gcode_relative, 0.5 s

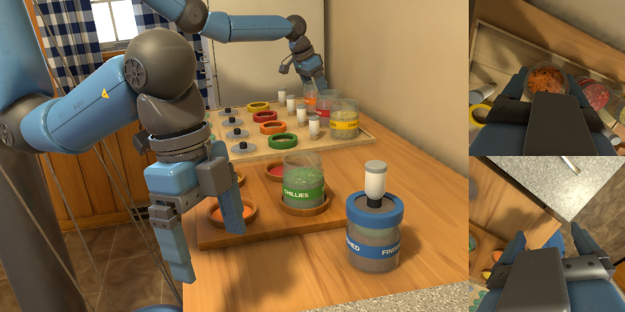R 371 -430 125, 11 -8 -99, -60 -80 0, 94. L 700 416 78, 32 10 -94, 31 -95 0, 77. Base. Camera 416 -826 410, -1 92 -39, 99 -4 -10

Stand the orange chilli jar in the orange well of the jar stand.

T2 G91 G1 X-13.5 Y-27.8 Z94.8 A-0.3 B-0.2 C-3.8 S68.0
